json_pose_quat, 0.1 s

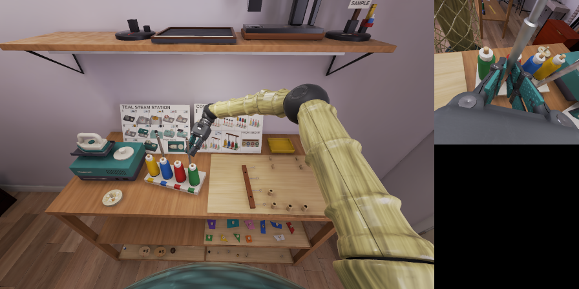R 722 174 175, -74 39 -54, 47 88 0, 12. Base. Camera 135 5 743, 75 5 -66, 6 -100 0
{"arm": {"position": [0.722, 0.174, 0.175], "rotation": [0.465, -0.211, -0.852, -0.115], "gripper": 0.012}, "base": [0.000, 0.000, 0.000]}

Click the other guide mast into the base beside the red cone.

{"arm": {"position": [0.722, 0.174, 0.170], "gripper": 0.000}}
